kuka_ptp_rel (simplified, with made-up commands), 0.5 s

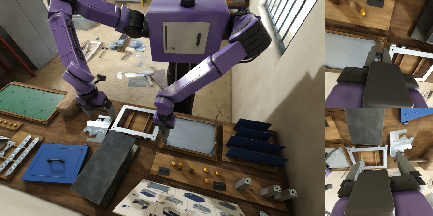R joints 148 52 20 110 -43 -75 53, 467 -331 242, 0 0 -100, 0 -100 0, 94. L joints 110 -6 48 90 -62 -53 94, 459 -62 106, 17 -3 -98, -13 -99 0, 22. Torso joints 817. Base. Camera 815 8 765, -61 -12 -78, -14 99 -4

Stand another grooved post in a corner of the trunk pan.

R: PTP_REL {A1 0.08, A2 0.03, A3 -0.04, A4 0.09, A5 -0.04, A6 0.01, A7 0.05}
L: PTP_REL {A1 2.48, A2 1.23, A3 1.37, A4 1.57, A5 2.01, A6 -1.55, A7 -0.35}
L: GRIP(46.5)
